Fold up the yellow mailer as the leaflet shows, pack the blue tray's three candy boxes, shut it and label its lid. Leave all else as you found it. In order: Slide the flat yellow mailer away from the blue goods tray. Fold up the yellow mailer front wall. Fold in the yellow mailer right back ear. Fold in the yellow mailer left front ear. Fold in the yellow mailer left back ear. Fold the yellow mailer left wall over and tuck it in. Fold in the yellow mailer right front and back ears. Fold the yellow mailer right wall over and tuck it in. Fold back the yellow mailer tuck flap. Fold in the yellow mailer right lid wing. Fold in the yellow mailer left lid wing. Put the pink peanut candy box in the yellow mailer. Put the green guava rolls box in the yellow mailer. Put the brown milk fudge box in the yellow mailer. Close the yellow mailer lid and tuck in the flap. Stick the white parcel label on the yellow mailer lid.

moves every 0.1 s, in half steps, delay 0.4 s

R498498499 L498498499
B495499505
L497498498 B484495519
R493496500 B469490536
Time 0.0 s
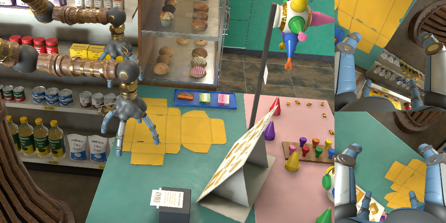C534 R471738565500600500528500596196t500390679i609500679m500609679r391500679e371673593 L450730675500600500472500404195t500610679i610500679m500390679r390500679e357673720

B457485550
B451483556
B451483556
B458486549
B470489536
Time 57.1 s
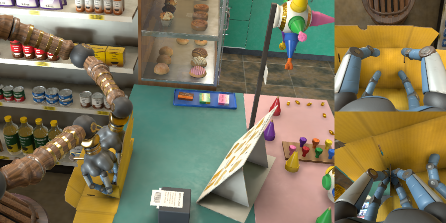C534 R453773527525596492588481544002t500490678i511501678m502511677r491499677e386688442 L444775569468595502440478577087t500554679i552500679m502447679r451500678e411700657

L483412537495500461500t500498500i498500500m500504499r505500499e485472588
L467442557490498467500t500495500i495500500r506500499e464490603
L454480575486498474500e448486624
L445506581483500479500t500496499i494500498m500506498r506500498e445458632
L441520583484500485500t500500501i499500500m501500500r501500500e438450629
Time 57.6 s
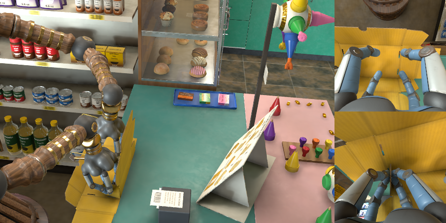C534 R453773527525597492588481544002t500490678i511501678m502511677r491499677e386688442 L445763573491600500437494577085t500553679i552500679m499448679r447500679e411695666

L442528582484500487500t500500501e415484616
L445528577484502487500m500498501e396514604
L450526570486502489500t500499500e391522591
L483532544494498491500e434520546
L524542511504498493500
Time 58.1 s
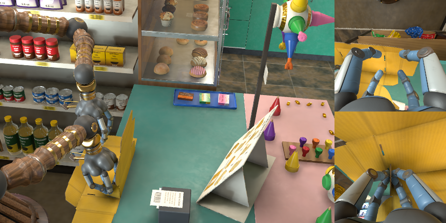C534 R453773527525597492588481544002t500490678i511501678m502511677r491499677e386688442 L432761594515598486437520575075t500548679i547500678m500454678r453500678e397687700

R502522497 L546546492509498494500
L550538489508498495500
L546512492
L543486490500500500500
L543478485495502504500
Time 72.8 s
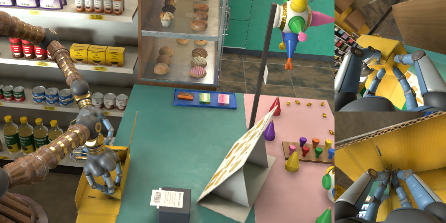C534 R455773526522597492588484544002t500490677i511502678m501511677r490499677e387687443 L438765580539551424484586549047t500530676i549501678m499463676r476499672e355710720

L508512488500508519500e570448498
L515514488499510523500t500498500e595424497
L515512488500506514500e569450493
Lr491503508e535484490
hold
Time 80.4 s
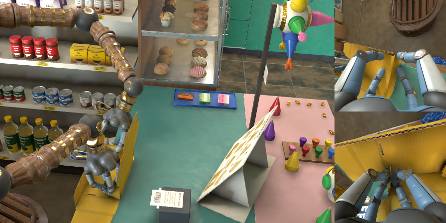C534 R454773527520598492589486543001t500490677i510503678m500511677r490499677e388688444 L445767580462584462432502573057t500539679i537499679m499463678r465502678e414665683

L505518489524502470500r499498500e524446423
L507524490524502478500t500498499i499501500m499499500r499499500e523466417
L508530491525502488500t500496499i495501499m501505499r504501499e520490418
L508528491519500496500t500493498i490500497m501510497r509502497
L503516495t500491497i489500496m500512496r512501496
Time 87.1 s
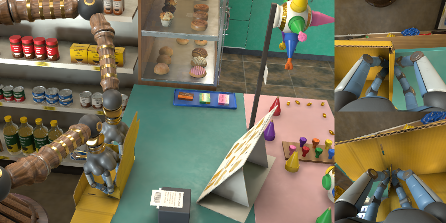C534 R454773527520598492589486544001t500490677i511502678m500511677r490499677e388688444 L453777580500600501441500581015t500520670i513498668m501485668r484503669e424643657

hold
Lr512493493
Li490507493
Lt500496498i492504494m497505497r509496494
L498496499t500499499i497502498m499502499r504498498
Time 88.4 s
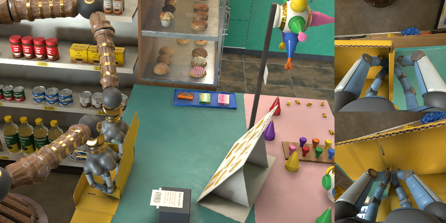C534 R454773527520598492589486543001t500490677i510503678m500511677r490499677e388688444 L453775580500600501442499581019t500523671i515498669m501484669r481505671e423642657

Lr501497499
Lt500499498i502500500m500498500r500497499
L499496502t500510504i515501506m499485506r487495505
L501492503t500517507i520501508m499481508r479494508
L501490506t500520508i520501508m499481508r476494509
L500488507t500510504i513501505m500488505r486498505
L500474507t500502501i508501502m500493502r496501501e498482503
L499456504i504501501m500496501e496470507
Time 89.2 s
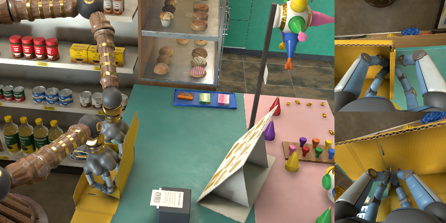C534 R454773527520598492589486544001t500490677i511503678m500511677r490499677e388688444 L453774579500600501442500581028t500527671i519498670m501479670r476503671e423642657

L501444503t500498500i503500501r502502500e495468508
L498446503e493470510
L504454512496500499500e491478525
L507468526492500502500e488490540
L510488533491500503500
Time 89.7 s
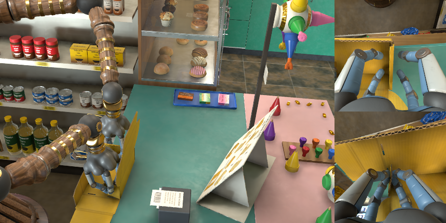C534 R454773527520598492589486544001t500490677i511502678m500511677r490499677e388688444 L454768580500600501442500581064t500543679i541500678m500459678r456499679e423637659

L510508535492500502500
L506518523494500501500
L502518508
L499516502
L499518502m500499501
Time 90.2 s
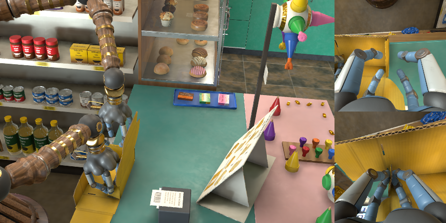C534 R454773527520598492589486544001t500490677i511502678m500511677r490499677e388688444 L455757585499600496442503581064t500542679i542500679m500459678r458500679e419631668

hold
Lm501497502
Li501499502
L498516503
Lm501496502
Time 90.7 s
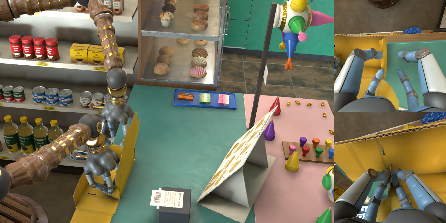C534 R454773527520598492589486544001t500490677i511502678m500511677r490499677e388688444 L456760587499600493442505581063t500542679i542501678m499460678r458500679e419634672

Li501498502
Rt500519488i472498480m500472481r528501481
Rt500507496i488499494m500489494r511500494 Lm501495503
Rt500499500i501500500m500501500r499500500 Li502498503
R495512504 Lm501495503
Rt500499499i502500499m500501499r499500499 Lm501494503
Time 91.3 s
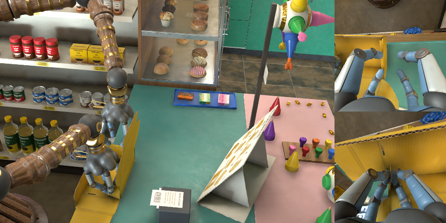C534 R454773527520598492589486544001t500490677i511502678m500511677r490499677e388688444 L456760587498600492442506581063t500542679i542501678m500459678r458500679e419635672

R499506502t500499499i502500499m500501499r499500499
R499500502t500495499i505499499m500504499r496500499
Rt500488500i511498500m500512500r488501500 Lm500493503
R497498501t500486501i511498501m501515501r486502501
R497498501t500492501m501515501r486502501
R496496502m500512502r494501501
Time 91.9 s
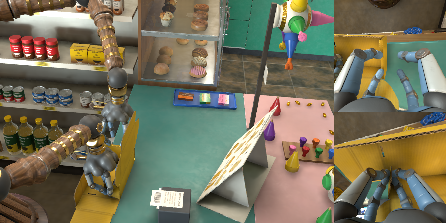C534 R453774527518598493589487544008t500487678i514503678m500514678r486498678e388689444 L456760587498600492442506581063t500542679i542500679m501459678r458500679e418635673

R491484503t500497500i506499500m499513501r496500500 Lm500493503
R486468503t500496500i505499500r499500500
R481462504t500497500m500501500 Lm499492503
R481462504t500496501i505500501r497500501e503480492 L497516501t500498500i498499501m499498502r503500500
R479466499t500491500i509500500m500502500r491500500 L497498498i496500500m499502500r504500499e506492480
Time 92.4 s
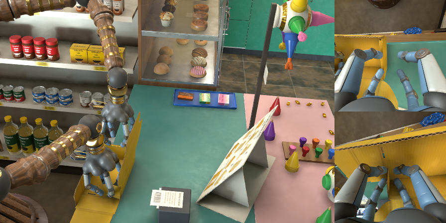C534 R452774528518598493589487544036t500474678i525501678m501529678r471500678e388689444 L456760587498600492442506581064t500542679i542500679m500459679r458500679e418635673

R478470490t500486500i514500500m500509500r486500500 L495480490507500497500t500491497i486500495m500513496r514500495e506478473
R477472485t500485500i515500500m500513500r485500500 L490476460508500498500t500484493i476500489m500525489r524500489e513482451
R473472483503500499500 L485482435508500498500t500483493i476500489m500525489r524500490e519492431
R471476479506496499500 L483492424509500497500t500505503i508500504m500492504r492500504e521504420
R470484473509494501500 L483502427508502498500m500483508e519512419
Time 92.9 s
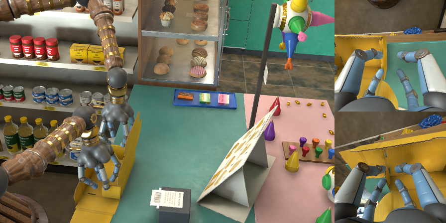C534 R447765528518598493589487544048t500467679i533500679m500535679r467500679e387685441 L456760587498600492442505581062t500541679i541500680m500459679r459500679e419634672

R469494468513492502500 L488518435e516522427
R468500465516490501500 L492534447501500498500e514536442
R468502465518490502500 L495554471e512552460
R467504467518490502500 L497568491e508554477
R469504468519490500500 L499570502e506556483
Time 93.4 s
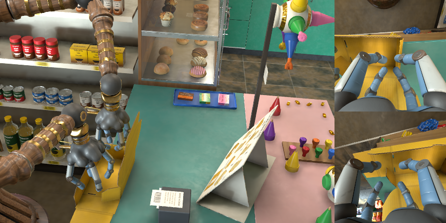C534 R440758522518598497588485545076t500452679i547500679m500548679r452500679e379682432 L453757571500600500443500582045t500534677i530500676m500470677r470500676e423631655

R468504465519490500500 L498564503e504552486
R469504463516490501500 L498548503e502538489
R470506466513490502500 L498532503
R481530481506494499500 L498520503
R501558496497498498500
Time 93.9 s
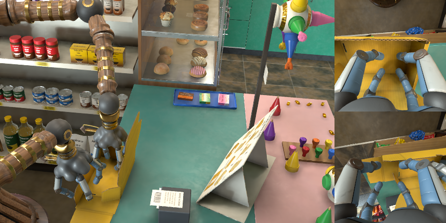C534 R432759513516597515583478551076t500452679i547500679m500548679r452500679e357685419 L452772563500600501442499582056t500538679i537500679m500463679r463500679e425642645

R522560503 Li501500501r499499501
R539546499499502502500 Lm501498501
R553526496508500505500e530510517 Lt500499500i498500500m500501500r502499500
R561510494518498509500t500499500i501500500m500501500r499500500e532506516 Lt500496499i494500498m500506498r506499498
R557502518514498511500e555506526 Lt500495498i492500497m500507497r508499497
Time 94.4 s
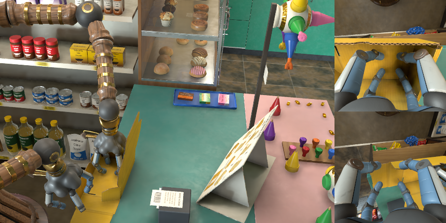C534 R426766506516596525579473554076t500452679i547500679m500548679r452500679e343689415 L452778563500600500443500582055t500538678i537500678m500463678r463500678e425647643

R545500551504498512500i500502500e580502538 Lm500507498
R532498576491498511500e598490547 Lt500496499i496500499
R520496587478500507500e607480555 Lt500495499i497500499m500504499r503500499
R512498584479500503500e594484557 Li497500499r503500499
R509502570484500502500i502502500e572494551
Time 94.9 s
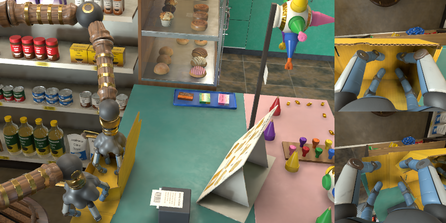C534 R440773507509594533581474553077t500452679i549498679m500548679r452500679e353693421 L452778563500600501442499582050t500537677i533500677m500467676r467500677e426647643

R503502540491502499500m500502501e541496532 Lt500496500i500499500m500500501r501500500
R500500514m500502501e514498511 Lt500497501i501500501m500499501r499500501
Lt500498501i502500501m500498501r498500501
Li503500501m500497501r497500501
Ri501499500 Lt500499501i504500502m500495502r496500502
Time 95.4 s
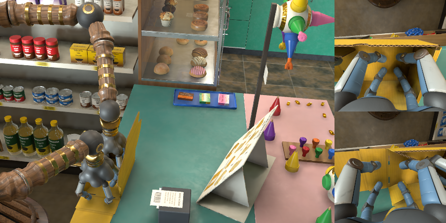C534 R446773527501598521582487556077t500451679i548501679m500548678r451500679e377690434 L452778564499600502442498582043t500535676i528500675m500472675r472500675e426647642

Lt500500501i505500502m500494502r495500502
Ri501498501 Li505500502r495500502
R501500503 Lt500501501i506500502m500494502r494500502
hold
Lm500495502
Ri500499500 L500516500497500498500t500499501i502500501m500498502r498500501
Lt500497500i500500501m500500501r500500501
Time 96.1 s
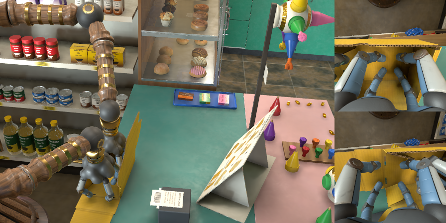C534 R446774528503598519582487556078t500451679i549501679m500549679r451500679e379689435 L452778564499600502442498582046t500536677i530500676m500470676r470500676e426647642

R500500500 L501516498i499499500r501500500
R504500498i500499499 L504516498i500499500 B498501500
R509500494m499500499 L509516494t500497500i501499500m500498501r499499500 B496503500
R511498490 L512516489t500498500i502499501m500497501r498499501 B494505500
R514498490 L516516487i503500501 B492507500
R518498488m499501500 L520516484m500496502r497500501 B490508500
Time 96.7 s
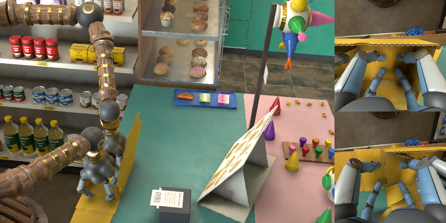C534 R446774528503598519582487556078t500451679i549500679m500549679r451500679e379689436 L452778563499600502442498582047t500537677i531501676m500470676r469501677e426647642

R520498484 L520516484r498500501 B489508500
R521498483 L521516483i502500501m500497502 B489508500
R521500483i500500501 L522516481i501500501 B489509500
R521500483m500501501 L522516481r499500501 B489509500
R520500484i500501500 L520516484 B490508500
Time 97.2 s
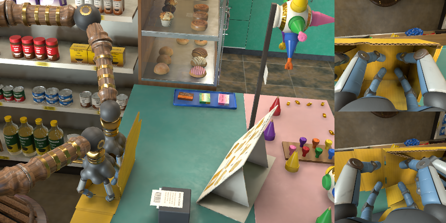C534 R446774528502598519582487556078t500451679i549499678m500548678r451500679e375689439 L452778563499600502442497582047t500537678i531500676m500470676r469500676e422649642

R516500487 L516516487 B491507500
R514500490 L513516487e499516487 B493506500
R510498492 L511516490i502500501r498500501e499512487 B495504500
R507498497 L506516494i503500501m500496501r497500501 B497502500
R503500499
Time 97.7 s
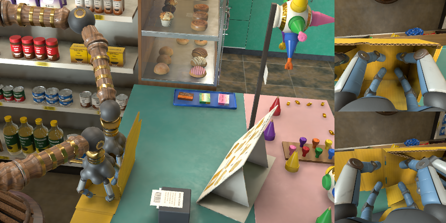C534 R446774528502598519582487556078t500451679i549500679m500549679r451500679e370688444 L452778563499600502442498582047t500537677i531500676m500470676r469500676e416653642

Lt500499501m500495502
Ri501500501 Lt500498500m500497501
Lt500497500i501500501m500498501r499500501
Ri501499501
Ri501499500
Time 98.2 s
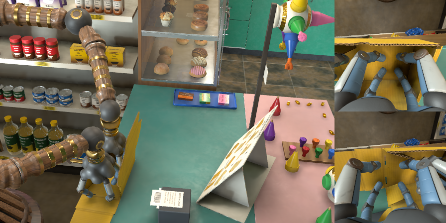C534 R446774528503598519582487556078t500451679i548500679m500549679r451500679e368688446 L452778563499600502442498582048t500537677i531500676m500469676r469500676e414653642

hold
Rm500500499
Lt500497500r498500501
Lt500498500i502500501
R497498493503500499500 L499500502500500500500m500497502
R485490457512502496500m500500501
R470482418525504495500t500503500i497499500m500499501r503500500e404514435 Lt500502501i506500502m500493503r494500502
R449478414534516496500t500508500i491500500m500494501r508500500e382506425 Li507499502m500491503r492499502
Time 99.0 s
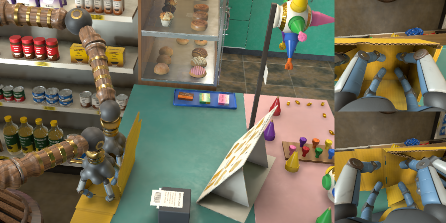C534 R446774528503598519582487556078t500451679i549500679m500548678r451500679e368688446 L452778563499600502442497582049t500537678i532500677m500469676r469500677e414653641

R449482443532524499500t500511500i488500500m500488500r512500500e400498442 Li508499503m500489504r491499503
R474490478516514501500t500505499i492500498m500492498r508500498e453500477 Li508499503m500489504r492499503
Rt500501500i498500500m500498500r501500500e496500499
Rt500502500i497500500m500497500r502500500 Li505500502m500492503
Rt500509497i488500496m500489496r511500496 Lm499492503
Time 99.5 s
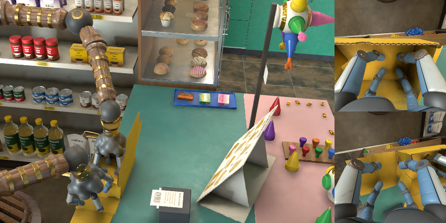C534 R439770513508592537586474544070t500456679i545500679m500546679r456500679e349689433 L452778563499600503442497582051t500537679i535500677m500467677r465500678e414653642

Rt500501500i499500500m500499500r500500501
Rt500501499i498500499m500498499r502500499 L497498501500500500500i503501501m498492503
Rt500507497i489500496m500489496r511500496
Rt500518492i475500488m500475488r525500488 Li500501500r499500500
Rt500519491i472500486m500473486r528500486 Li498500500r501500500
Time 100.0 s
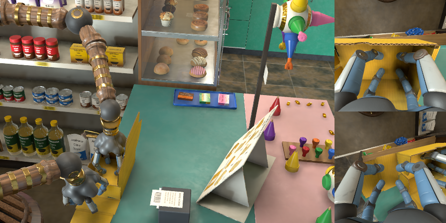C534 R438769512509591541587473540050t500465677i533500677m500534677r466500677e343689430 L452777563499600502442498582055t500538679i539499679m501463678r462500679e414652642

Rt500513494i482500490m500481490r519500490 Li497500499
Rt500485508i522500511m500521511r479500511 Lr502500499
R487494494507506500500t500480510i527501513m500525513r474501513 L499502504r502500499
R473490483516516501500 L499506504m500495501
R451488473529532502500e407510471 L498506503503500499500
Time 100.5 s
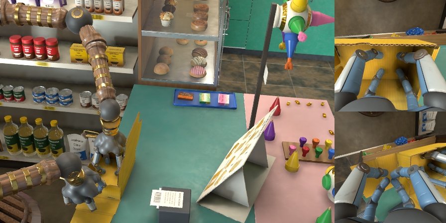C534 R438769512509591541587473540011t500481670i511499667m500512666r488500667e343689430 L452777563499600501442498582057t500538679i540500680m500461679r460500680e414652642

R430486471543550507500e376482455 L498506503m499495502
R425492473550560511500e364488464
R429504480552562515500m500501500r499500500e374494478 Lm499496502
R437516487552562519500e387500491
R440524490551562521500e381532511 Li499500500
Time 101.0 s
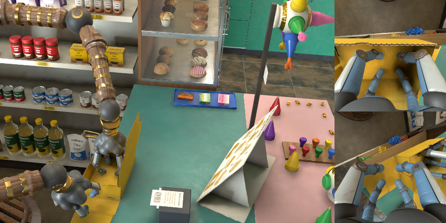C534 R430767508516583553593470518053t500463679i536500679m500536679r465500679e330691426 L453777563499600502442498582057t500538679i538500679m500461678r462500679e414652642

R448534492552562522500 Lm499496503
R457542493554562523500
R472546499547552519500e418570552 Lm498497503
R490552501537538512500e473536527
R500558500531530511500e500526514 Li501500500
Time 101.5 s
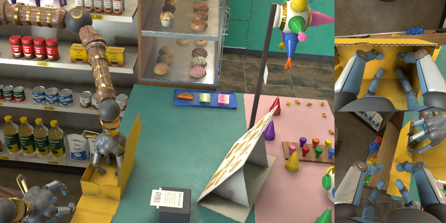C534 R413770503544557570587494451054t500463679i536500679m500537679r463500679e294690421 L453777563500600501442499582057t500538679i538500679m500461678r462500679e414652642

R519540500519520508500e521524509
R544512502e541518503 Lm498496502
R551490502498498499500e557498489
R546478503492494497500e561478475
R528462504485488497500e558450462 Lm498496501
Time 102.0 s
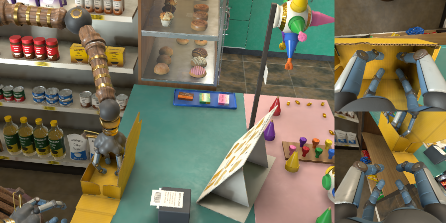C534 R410784502565538566558531425054t500463679i536500679m500537679r463500679e275706431 L453777563500600501442499582056t500538679i537500679m501462679r462500679e414653642

R512444503477482495500e555420452
R503440507473474490500e553414456
R502446511471470486500 Lm497496502
R505454515472464481500
R507462519469458478500m502500500
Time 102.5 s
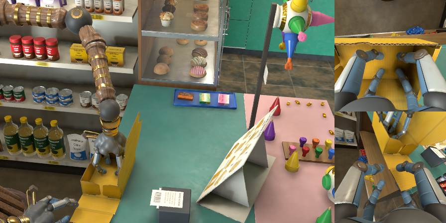C534 R421778503562541567563525426054t500463679i536500679m500537679r463500679e289703427 L453777563500600501442499582056t500538679i538500679m501462679r462500679e414652642

R509468520469456475500
R510470521469456475500e564460494
R516474523471454474500m503501501
R521480523474450474500
R522484524477448473500
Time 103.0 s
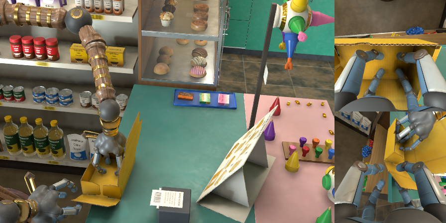C534 R422766506547552571586493449054t500463679i536500679m499536679r463500679e303683418 L453777563500600501442499582056t500538679i538500679m500462678r462500679e414653642

R526484526480448472500e568508516
R530486534480454475500m502502501e579496518
R535486545479460477500e587486521 Lm497497503
R537494550480468482500m501503501e592478524
R538504548480476490500e594470528
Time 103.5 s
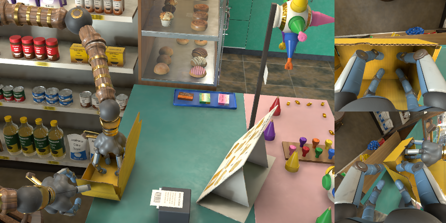C534 R427761512527561574592461499053t500463679i536500679m500535679r463500679e318677418 L453777563500600501442499582056t500538679i538500679m500462679r462500679e414652642

R536514540478486497500i497502499m499503500e594462532
R533522531472494503500i496503499 Lm500496502
R529526521468498505500i495504498m498505502 Lm502496502
R525528516468502505500i493506498m496507504
R517522511478504505500i492507497m495507504
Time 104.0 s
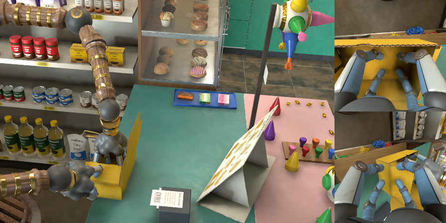C534 R436760523513572568579451536052t500463679i540497680m502534678r463500679e341672424 L453777563500600501442499582056t500538679i538500679m497463679r462500679e414652642

Ri492506497 Lm505497501
R498502499497502501500i495503498m497501500 Lm506497501
Rt500501500m497499500
R497500501m497498499 Lm507497502
R503504502486500503500i499499500 L493508503m508498502
